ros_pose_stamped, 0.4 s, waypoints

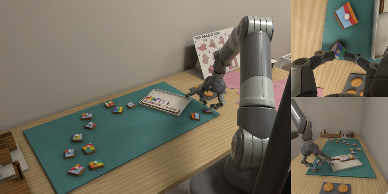R 550 -385 50, 10 10 -99, 97 20 11, 21, tips 0 -24 158, 30 124 157, 0 21 160, -30 125 157. Base. Camera -216 596 806, 70 -51 -51, -59 -81 0
pose: {position: {x: 0.5495, y: -0.3853, z: 0.0499}, orientation: {x: 0.630, y: 0.773, z: 0.069, w: 0.006}}
gripper: {position: 0.0212}
thumb: {thumb_x: 0.0000, thumb_y: -0.0235, thumb_z: 0.1579}
index: {index_x: 0.0303, index_y: 0.1244, index_z: 0.1573}
middle: {middle_x: 0.0000, middle_y: 0.0210, middle_z: 0.1600}
ring: {ring_x: -0.0303, ring_y: 0.1249, ring_z: 0.1567}
base: {forward: 0.0000, left: 0.0000, turn_left: 0.000}

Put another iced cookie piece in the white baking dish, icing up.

pose: {position: {x: 0.5489, y: -0.3846, z: 0.0349}, orientation: {x: 0.633, y: 0.771, z: 0.068, w: 0.007}}
gripper: {position: 0.0083}
thumb: {thumb_x: 0.0000, thumb_y: -0.0171, thumb_z: 0.1579}
index: {index_x: 0.0303, index_y: 0.1236, index_z: 0.1571}
middle: {middle_x: 0.0000, middle_y: 0.0133, middle_z: 0.1601}
ring: {ring_x: -0.0303, ring_y: 0.1244, ring_z: 0.1569}
base: {forward: 0.0000, left: 0.0000, turn_left: -0.001}
